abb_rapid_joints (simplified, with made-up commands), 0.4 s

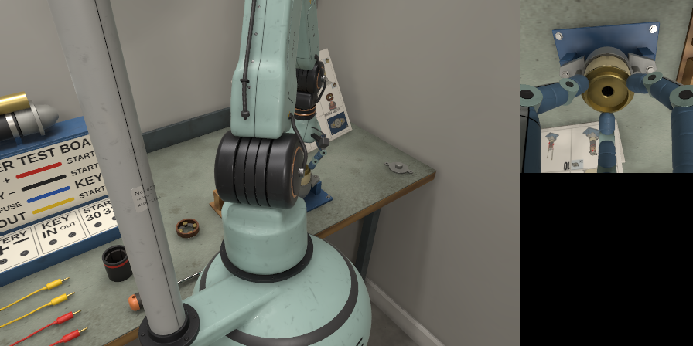R joints 50 25 129 10 22 -115, 226 -291 125, -1 -1 -100, 57 83 -1, 44, tips 0 -29 146, 27 16 146, -26 16 147. Torso joints 305. Base. Camera -446 292 744, 67 -45 -59, -56 -83 -1
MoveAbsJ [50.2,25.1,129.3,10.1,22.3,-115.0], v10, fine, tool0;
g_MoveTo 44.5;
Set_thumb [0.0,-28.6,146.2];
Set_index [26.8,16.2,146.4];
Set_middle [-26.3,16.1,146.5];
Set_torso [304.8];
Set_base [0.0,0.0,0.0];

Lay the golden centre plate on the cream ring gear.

MoveAbsJ [50.7,22.6,129.0,10.0,25.4,-115.2], v50, fine, tool0;
g_MoveTo 66.8;
Set_thumb [0.0,-43.6,146.2];
Set_index [38.6,22.4,146.4];
Set_middle [-38.1,22.8,146.5];
Set_base [-0.1,0.1,0.0];
